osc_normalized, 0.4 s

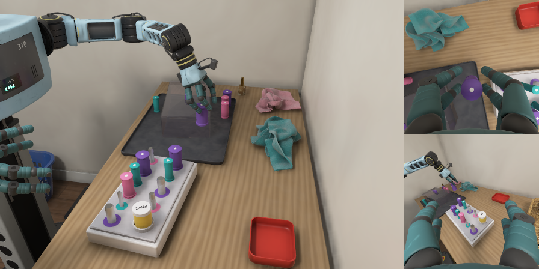R 426 -320 323, 60 76 -26, 74 -65 -17, 112, tips 19 -66 131, 19 66 131, -19 66 131, -19 -66 131. L 626 182 213, 42 -4 -90, -11 -99 -1, 32, tips 19 24 131, 19 -24 131, -19 -25 131, -19 26 131. Base. Camera 864 -713 682, -23 82 -53, 96 27 -1

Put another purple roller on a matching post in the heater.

[0.001, -0.002, -0.001, 0.000, 0.000, 0.000, -1.00, 0.000, 0.000, 0.000, 0.000, 0.000, 0.000, 0.000, 0.000, 0.000, 0.000, 0.000, 0.000, -0.126, -0.695, 0.053, -0.002, 0.001, -0.386, 0.43, 0.000, 0.000, 0.000, 0.000, 0.000, 0.000, 0.000, 0.008, -0.001, 0.000, -0.007, 0.000, 0.000, 0.000, 0.000]
